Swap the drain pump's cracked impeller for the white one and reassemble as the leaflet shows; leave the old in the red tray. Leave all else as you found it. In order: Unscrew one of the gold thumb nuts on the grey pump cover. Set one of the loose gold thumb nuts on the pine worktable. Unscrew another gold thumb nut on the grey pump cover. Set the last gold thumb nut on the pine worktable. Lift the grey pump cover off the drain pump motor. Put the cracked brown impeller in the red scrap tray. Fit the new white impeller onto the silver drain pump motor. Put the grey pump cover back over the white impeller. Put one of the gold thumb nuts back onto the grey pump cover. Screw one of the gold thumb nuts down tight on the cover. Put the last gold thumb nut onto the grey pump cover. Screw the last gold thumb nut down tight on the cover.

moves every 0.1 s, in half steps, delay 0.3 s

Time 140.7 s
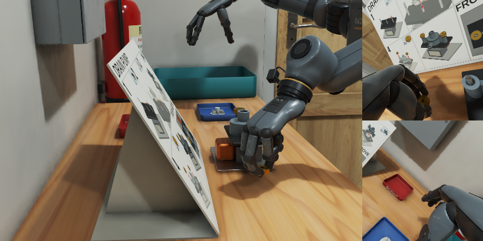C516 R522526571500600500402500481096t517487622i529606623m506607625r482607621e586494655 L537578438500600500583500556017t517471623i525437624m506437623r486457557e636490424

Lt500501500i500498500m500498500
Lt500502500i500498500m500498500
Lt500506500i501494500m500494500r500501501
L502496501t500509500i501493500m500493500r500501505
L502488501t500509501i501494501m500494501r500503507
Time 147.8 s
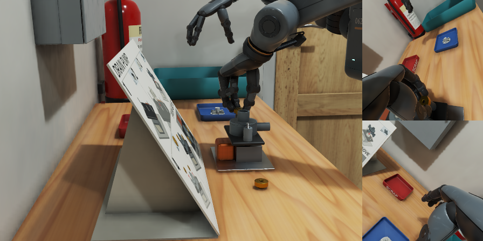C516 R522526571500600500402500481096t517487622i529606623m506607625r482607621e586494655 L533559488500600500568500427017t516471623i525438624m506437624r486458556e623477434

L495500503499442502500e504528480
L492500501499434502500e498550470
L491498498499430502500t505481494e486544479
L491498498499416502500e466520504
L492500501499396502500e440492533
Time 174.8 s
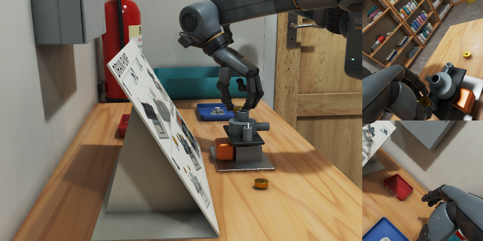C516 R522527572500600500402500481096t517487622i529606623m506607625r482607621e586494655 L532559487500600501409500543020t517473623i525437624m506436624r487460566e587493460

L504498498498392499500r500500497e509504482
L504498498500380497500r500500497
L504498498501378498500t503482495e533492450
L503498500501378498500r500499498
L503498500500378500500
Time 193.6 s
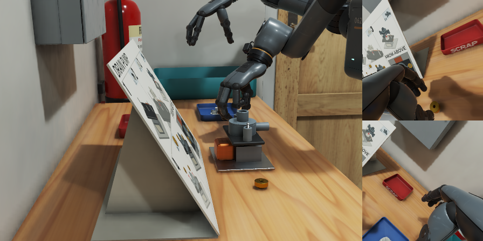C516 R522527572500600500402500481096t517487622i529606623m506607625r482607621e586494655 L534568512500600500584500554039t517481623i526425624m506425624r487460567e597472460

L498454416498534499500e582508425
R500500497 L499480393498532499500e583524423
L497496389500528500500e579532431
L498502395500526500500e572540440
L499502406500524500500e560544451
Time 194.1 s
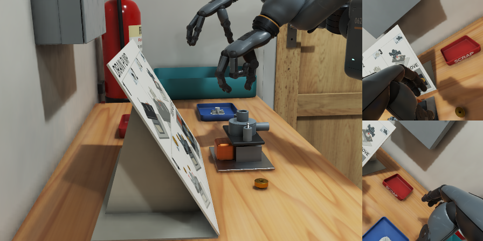C516 R522527572500600500402500481096t517487622i529606623m506607625r482607621e586494655 L533549499500600500596500528040t517481623i526425624m506425624r487460567e614467446

L499504432500518500500
L500508456500512500500
R500500503 L499506482
L498502496498502499500
hold
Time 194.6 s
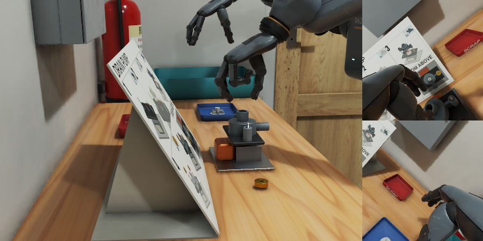C516 R522526571500600500402500481096t517487622i529606623m506607625r482607621e586494655 L532550476500600501600500507040t517481623i526425624m506425624r487460567e632476431

R500500500
R500500497 L501500498
hold
L504506501
L507520503502502501500
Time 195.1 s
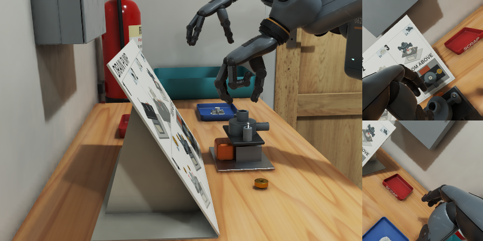C516 R522527572500600500402500481096t517487622i529606623m506607625r482607621e586494655 L532550474501600500600499506040t517481623i526425624m506425624r487460567e633477430

L507528503
L506528502
L504526501t500495500i500505500m500505500
L502526501t500489500i499510500m500510500
L500520500499500502500t500489500i499511500m500511500
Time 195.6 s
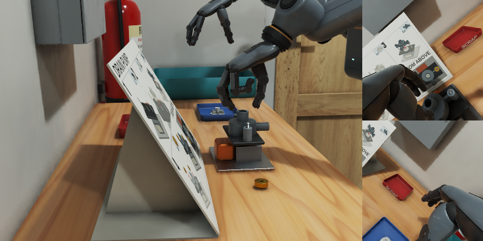C516 R522526571500600500402500481096t517487622i529606623m506607625r482607621e586494655 L534554475500600501600500505040t517481623i526425624m506425624r487460567e633478430

Lt500494500i500504500m500503500
L500502500500500500500t500499500r500500499
Lt501493498i500503499m500502499r500500497
Lt501486495i499507497m500506497
Lt501486495m500507497r500500497
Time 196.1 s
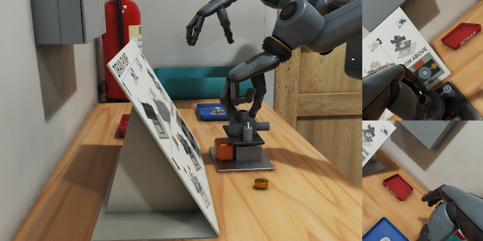C516 R522526571500600500402500481096t517487622i529606623m506607625r482607621e586494655 L534559475500600500600500505022t517472623i525434625m506434624r487460567e632480429

Lt501484496i499510498m500508498r500500497
L500492500t501485496i499510498m500508498r500500497
L500484500r500500497
L500472500r500500497
L502460501
L502452501r500499498
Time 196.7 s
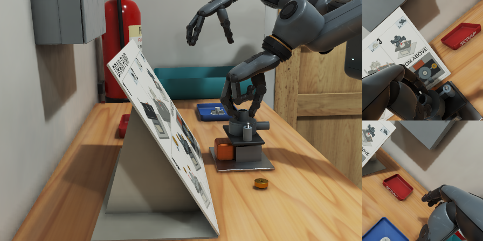C516 R522527571500600500402500481096t517487622i529606623m506607625r482607621e586494655 L534558475500600500600500505018t517470623i525435624m506436624r487460561e632480429

L503452500
L501464498
L500482500r500499499
hold
hold
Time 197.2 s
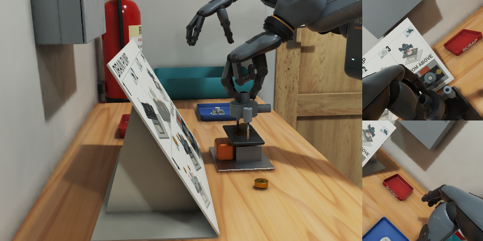C516 R522527571500600500402500481096t517487622i529606623m506607625r482607621e586494655 L534548475499600500600501505018t516470623i525435624m506436624r487459558e635478429

hold
Rm500493500r500499500
Rm500467495r502480501
Rm500445474r504449488
Ri500499500m500450458r505438458
Rm500473462r503459449
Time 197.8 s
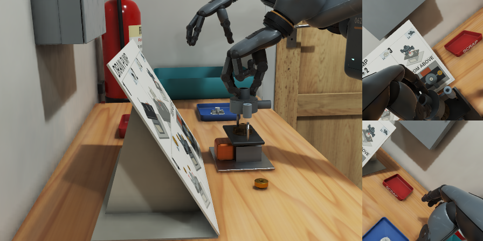C516 R522527571500600500402500481096t517487622i529606623m506605625r482607621e586494655 L534546475499600500600501505018t516470623i525435624m506436624r487458557e635478429

Rr500486462
Rm500497492
Rm500500495r500500495 Lt503484495r500499499
R501500498t500503501i499492502m500500496 L500500497
R503502490t500508502i499487502 L504500483
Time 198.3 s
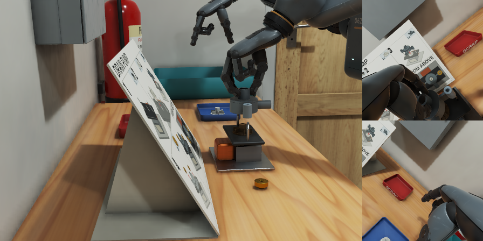C516 R522527571500600500402500481071t517487622i529605624m506544580r487540572e586494655 L534547475500600500600500505018t516470623i525435624m506436624r487458557e635478429

R503506477500498500500t500512502i499485501 L509500461
R507512454500496500500t500511501i499489500 L514500429
R509516432500494500500t500511500i499490500 L518498404
R512522412500492500500t500509500i499489500 L521498388
R512526399500490500500t500510500i499489500 L523498380
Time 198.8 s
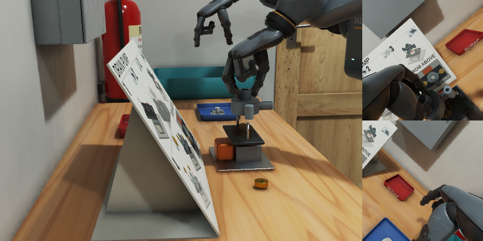C516 R522527569500600500402500480056t517495624i528592625m506544575r487540567e584494654 L534547471500600500600500505018t517470623i525435624m506436624r486457556e638479428

R513528392502490501500t500510500i499489500 L524500375
R515530389502490501500t500509500i499489500 L524500375
R517530390499488502500t500508500i500493500 L524498375
R516528392499488502500t500508500i500496500 L524506381
R514528393499490502500t500510500 L518538404
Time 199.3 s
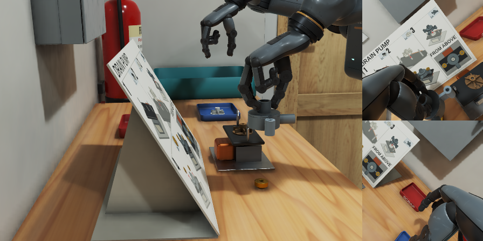C516 R525533546500600500404500473032t517511624i526575625m506544575r487540567e569497638 L539546441499600500600501505018t517470623i525435624m506436624r486457556e653486424

R514530390499490502500t501511498i499487496m500500499r500501498 L510572431
R513528389497490500500t500502499i500499499m500501500r500500499 L503594461
R514528390498490499500t499500500m500500501 L500598487
R516528392499490502500m500500501r500500501 L501580498
R516528392499488502500 L502554501
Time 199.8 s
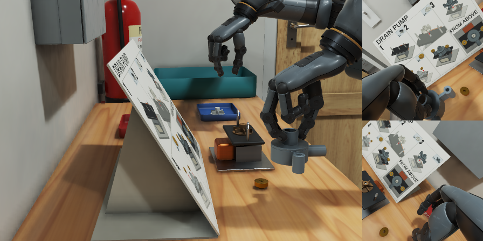C516 R528541516500600501407500463012t517525624i525564625m506544575r487540567e558500614 L544554413499600500600501505018t517470623i525435624m506436624r486457556e656489424

R514526393499488502500t500501500i500501501 L502526501
R512526402499490502500 L502508501500500500500
R510526431
R506522461497496500500
R500514484
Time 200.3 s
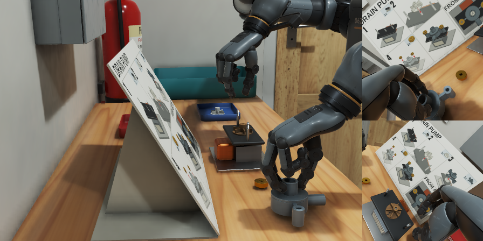C516 R532549486501600501411501454014t517525624i525567625m506544575r487540567e557503587 L544573412500600500600500505018t517470623i525435624m506436624r486457556e651490423

hold
hold
hold
hold
hold
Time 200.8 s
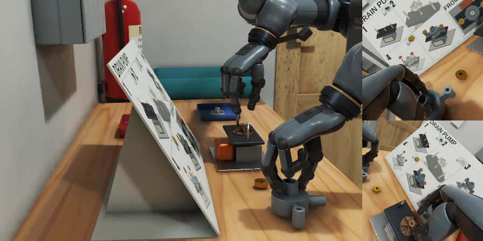C516 R533554475500600500413500451013t517526624i525567625m506544575r487540567e560506577 L544573412500600500600500505018t517470623i525435624m506436624r486457556e651490423

R500498503
L499498502
hold
hold
R499500502
hold
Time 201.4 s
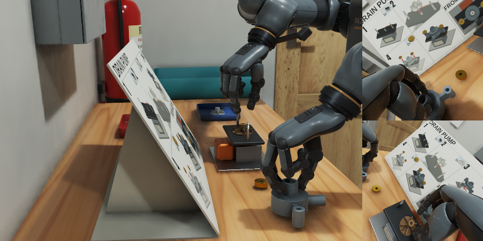C516 R533554476500600500413500451013t517526624i525567625m506544575r487540567e559505577 L544573412500600500600500505018t517470623i525435624m506436624r486457556e651490423

R498506499500486500500
R498520496500460500500
R497528495500450500500
R495530496498458499500
R497530497497474500500t500505500i499494500
R498528499
R500520500500498500500t500505500i499493500
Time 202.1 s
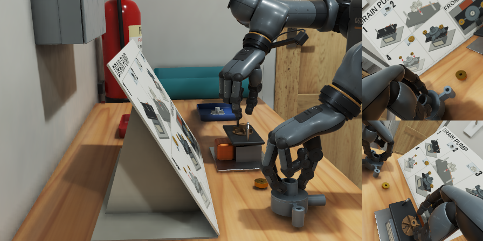C516 R532557475500600501426500433013t517526624i525567625m506544575r487540567e558509580 L544573412500600500600500505018t517470623i525435624m506436624r486457556e651490423

R502508501t500504500i499493499
Rt500504500i499493499
Rt501500500i500498499
Rt501503499i500494498m500500499r500500499
R500494500t501508498i499490497m500499497r500500497
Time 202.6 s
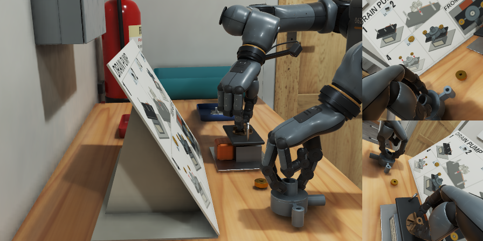C516 R532563474500600500434500425004t517531624i525560625m506544575r487540567e558514582 L544573412500600500600500505018t517470623i525435624m506436624r486457556e651490423

R500486500t501510497i499488496
R502476501m500500497r500500497
R500472503t502511497i499488496m500500497r500500497
R500464503500502500500m500500497r500500497
R502452501500504500500m500500497r500500497
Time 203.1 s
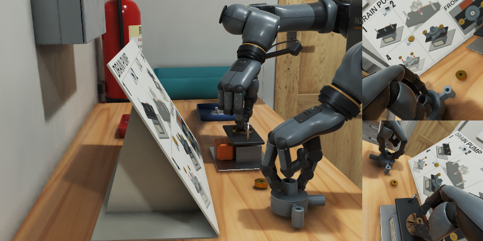C516 R532562474500600500434500425002t516532623i524558625m506543573r487540564e558513582 L544573412500600500600500505018t517470623i525435624m506436624r486457556e651490423

R498452522500508500500
R491460562500514500500m500500497r500501497e488484552
R488476598500518500500
R484490618500518500500t504511497m500500497r500501498
R474498621501516498500 L499498504
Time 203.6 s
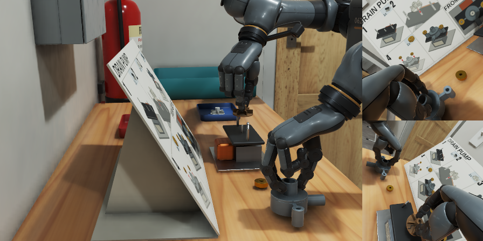C516 R532552476500600500432500427001t515533623i524557625m506543569r487540560e558508583 L544573412500600500600500505018t517470623i525435624m506436624r486457556e651490423

R458500613501518498500m500501498r500501499 L500500500
R435500596501518498500
R410502576501518498500
R392502560501518498500
R386500552501516498500
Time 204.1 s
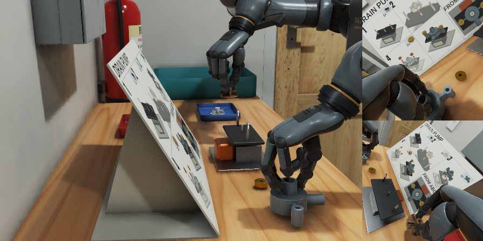C516 R526548505499600499421499439001t516533623i524557625m506544565r487542557e557506609 L544573412500600500600500505018t517470623i525435624m506436624r486457556e651490423

R386500549500516500500
R386500549500518503500
R387500547500518503500
R387498547499516502500
R404518538499516502500
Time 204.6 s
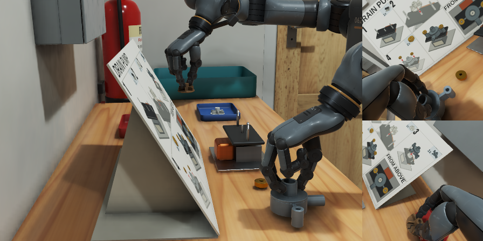C516 R498548522501600500412501452002t516533623i524557625m506544564r486542557e558507614 L544573412500600500600500505018t517470623i525435624m506436624r486457556e651490423

R439550525500516503500
R470568512502512501500
R490560502
R500540500
R503516500
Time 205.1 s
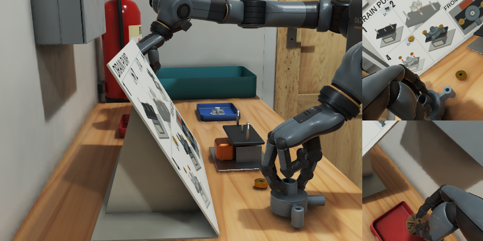C516 R473553534501600500406501466002t516533623i524557625m506544564r486542557e556510606 L544573412500600500600500505018t517470623i525435624m506436624r486457556e651490423

hold
hold
R500500500
R504510501
R512524504499502502500 Lt503485496m500508497
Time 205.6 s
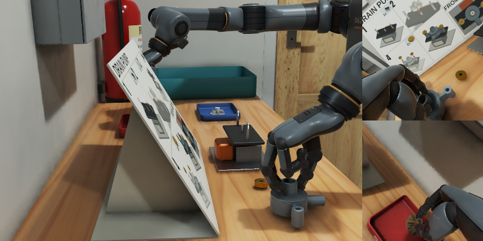C516 R471562534500600500405500469002t516533623i524557625m506544564r486542557e556513606 L544573412500600500600500505018t517470623i525435624m506436624r486457556e651490423

R515540507
R512550507
R508552506
R504544501
R501532498t502505499i499494498
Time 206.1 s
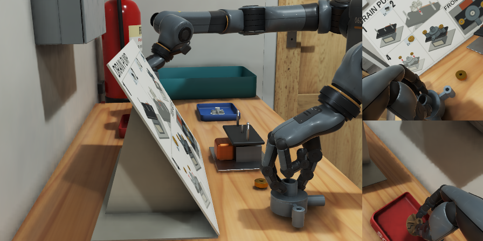C516 R473567535499600500405499469002t516533623i524557625m506544564r486542557e557515608 L544573412500600500600500505018t518470623i525435624m506436624r486457556e651490423

R500518500t500499500i500499500
R500508500i500501500
R500504500t500499500i500502500
Rt500498500i500502500
Rt500497500i500503500
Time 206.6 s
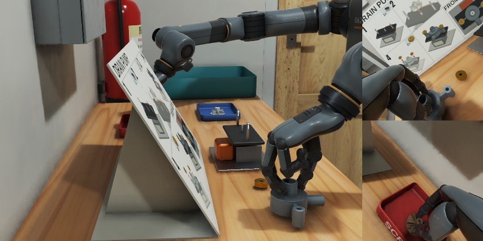C516 R474577535500600500405500469003t515532624i524558626m506544564r486542557e557519609 L544573412500600500600500505018t518470623i525435624m506437624r486457556e651490423

R502496501t501492500i501510500m500499504r500499504
R502488501t502491500i501509499m500499507r500499505 L500498500
R500472500t501496500i500505499m500499507r500499505
R500458500t501502500i500501500m500500506r500499505
R500462500r500499505
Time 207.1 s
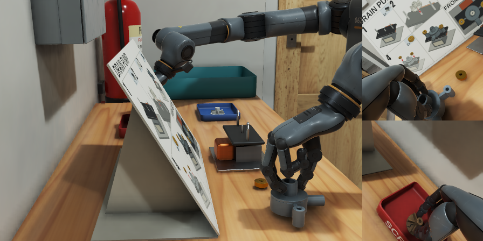C516 R474578535500600500405500469010t515527624i525563626m506544565r487542558e557520609 L544573412500600500600500505018t518470623i525435624m506437624r486457556e651490423

R500482500
R500496500m500501501
Lt501484495m500507497
hold
R502486501
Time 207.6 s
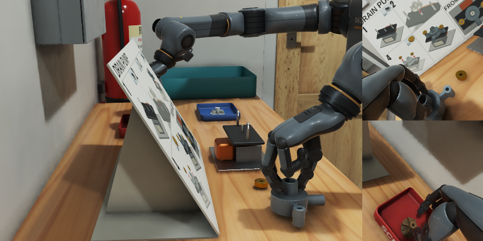C516 R474570535499600500405499469014t517525624i525568625m506543574r487540566e557516609 L544572412500600500600500505018t518470623i525435624m506437624r486457556e651490423

R502466501e499492502
R517456514500502500500e503486525
R549466537e511484563
R574478558500504500500 L502498501
R590492570 L500498503
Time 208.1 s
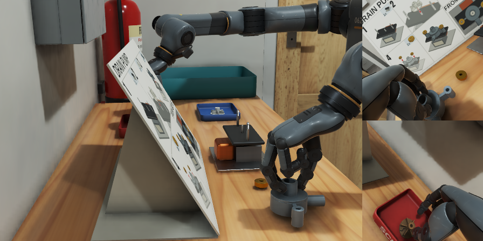C516 R474567535500600500405499469014t517526624i525568625m506544575r487540567e557515610 L544573412500600500600500505018t517470623i525436624m506436624r486457556e651490423

R597502574501504498500
R599502572
R597500571501502496500 L501500498
R597500571501504496500
R595500570 L502498501
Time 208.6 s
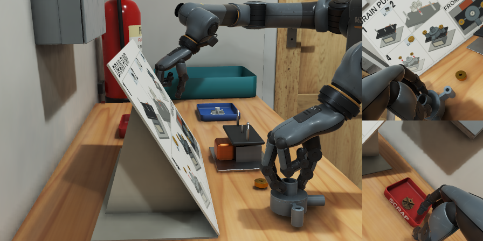C516 R494562550498600500404498472014t517526624i525568625m506544575r487540567e564511633 L544573412500600500600500505018t517470623i525436624m506436624r486457556e651490423

R591500566500502497500
R571510552500502497500
R540524530
R514526511
R503516503
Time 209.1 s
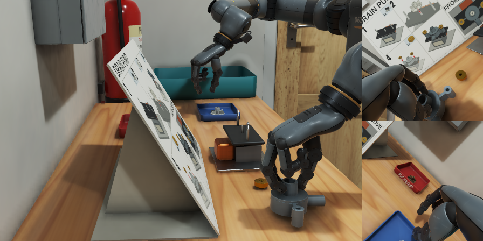C516 R519562567499600500403499475014t517526624i525568625m506544575r487540567e582504654 L544573412500600500600500505018t517470623i525436624m506436624r486457556e651490423

hold
hold
hold
hold
R503514503500524500500
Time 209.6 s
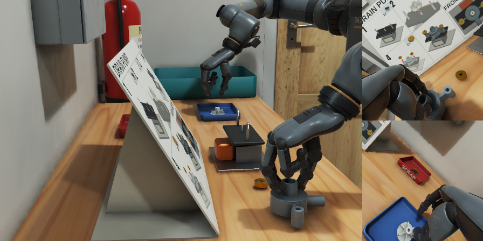C516 R524566571500600500403500475014t517526624i525568625m506544575r487540567e586503658 L544573412500600500600500505018t517470623i525436624m506436624r486457556e651490423

R506526505500546500500
R508530506502554501500
R509530505502552501500
R506528502502536501500
R503526503500520500500t500502500i500496500
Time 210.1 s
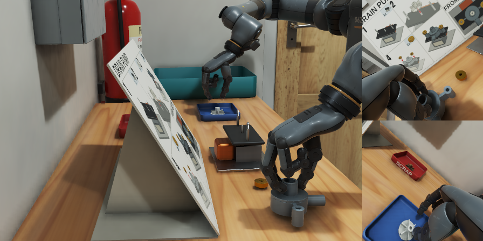C516 R525569572500600500400500491014t517526624i525568625m506544575r487540567e584505656 L544573412500600500600500505018t517470623i525436624m506436624r486457556e651490423

R502524501t500505500i500494500
R502522501i500494500
R502512501t500504500i500494500
R500504500t500504500i500494500
Rt500504500i500494500
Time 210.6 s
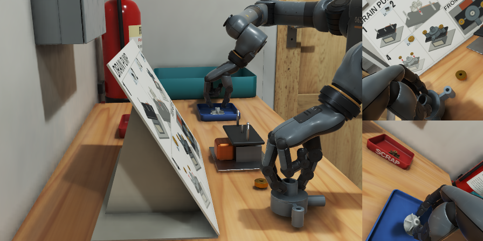C516 R526576573500600500402500520010t517528624i525564625m506544575r487540567e578510652 L544573412500600500600500505018t517470623i525436624m506436624r486457556e651490423

Rt500501500i500497499
R500496500t501505498i500494497m500500499r500500499
R500480500t501509497i499490496m500500497r500500497
R500456500t501511496i499490496
R502434501500496500500m500500497r500500497
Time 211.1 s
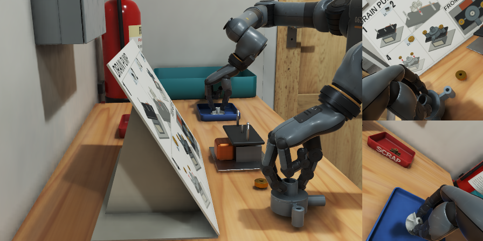C516 R526578573500600500402500519004t517531624i524558626m506544575r487540567e578511652 L544573412500600500600500505018t517470623i525436624m506436624r486457556e651490423

R501418498501490498500t502510497i499490496m500500497r500500497
R501402493501484498500t503510498m500500497r500500497
R500398477500480500500m500500497r500500497
R503422443500478500500
R506454407500478500500m500500497r500501497e449496446
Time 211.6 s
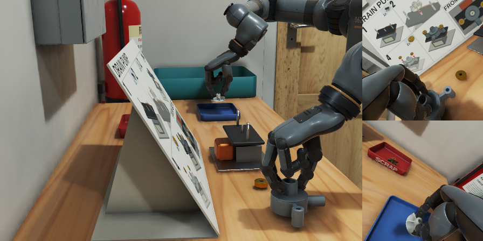C516 R527565573500600500401500516002t515533623i524557625m506544570r487540562e580505653 L544573412500600500600500505018t517470623i525436624m506436624r486457556e651490423

R505480389500480500500e437504426
R508494383500480500500m500500497r500501498e437510416
R509500384500480500500e444510413
R509500384500482500500
R509502384499482502500t504510497m500501499r500501499
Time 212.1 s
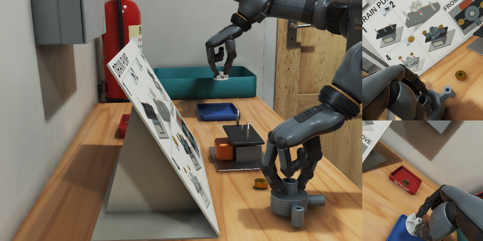C516 R527547555500600500400500497002t516532623i524557625m506544566r487541558e572501643 L544573412500600500600500505018t517470623i525436624m506436624r486457556e651491423

R508502383499480502500
R508500383497480500500
R509500384497482500500
R509500384499482502500
R508500383499480502500
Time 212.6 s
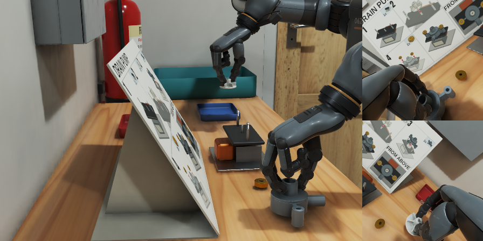C516 R529547523500600501402500479002t516532623i524557625m506545564r486542556e559503618 L544573412500600500600500505018t517470623i525436624m506436624r486457556e651490423

R508500383497480500500
R507504387497482500500
R505514401499482502500
R503526423497484503500
R500536459496490502500
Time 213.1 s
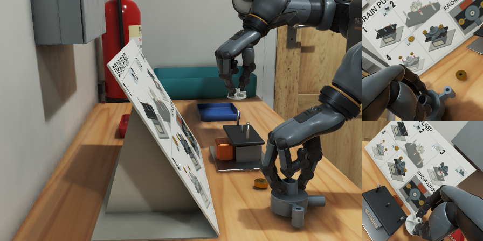C516 R531547491501600501408501462002t517532623i524558625m506545563r486543556e557504590 L544573412500600500600500505018t517470623i525436624m506436624r486457556e651490423

R499538489
R497526503
Rt502507499i499493498e497514503 L499498502
Rt502504499i499495499m500499501r500500501
Rm500499502r500499502
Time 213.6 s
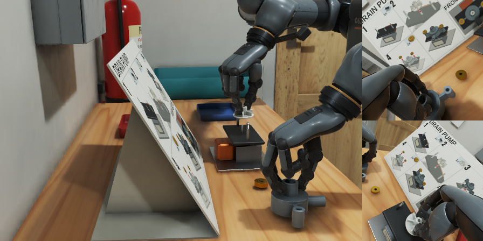C516 R532554475500600501412501452002t517532623i524558625m506545563r486543556e560507576 L544573412500600500600500505018t517470623i525436624m506436624r486457556e651490423

R500502500m500499503r500499503
R499506502497500500500
R499512502494500501500
R499514502
R500514500
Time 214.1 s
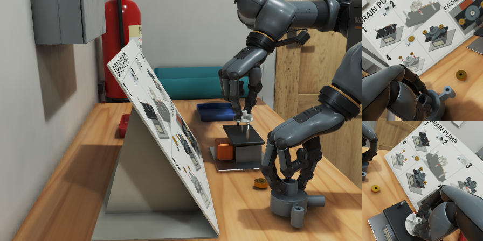C516 R532556475500600500412500452003t517531623i524558625m506544565r487542558e560509576 L544573412500600500600500505018t517470623i525436624m506436624r486457556e651490423

R502512501
R502510501
R500510500
R500508500
R500506500
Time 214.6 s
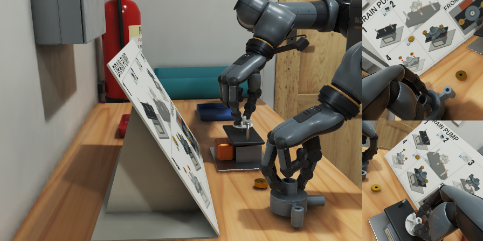C516 R532559475500600498412499452003t517531623i524558625m506544567r487542559e559511578 L544573412500600500600500505018t517470623i525436624m506436624r486457556e651490423

hold
hold
R502498501
hold
R500504500
